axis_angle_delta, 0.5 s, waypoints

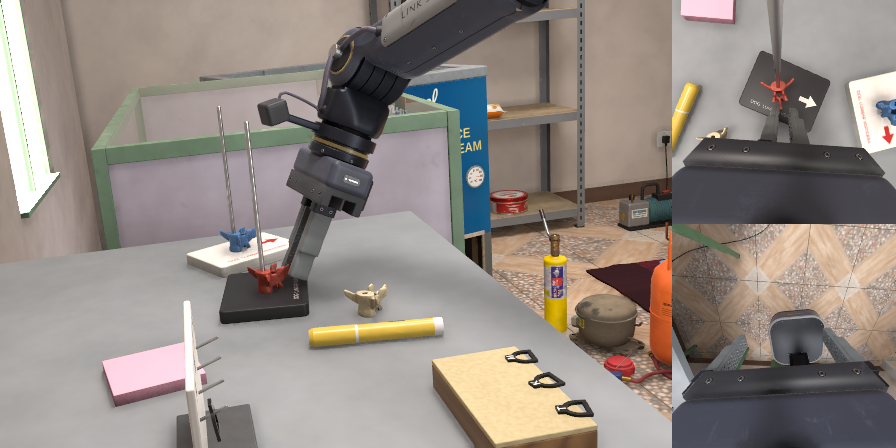R 438 81 132, 0 0 -100, 0 -100 0, 110. L 602 576 33, -1 45 -89, 100 3 1, 14. Camera -180 788 294, 92 -30 -26, -34 -94 -8

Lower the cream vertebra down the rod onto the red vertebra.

right position: 0.0 0.0 0.0; rotation: -0.55 0.57 0.61 0.1
left position: 1.6 1.1 0.0
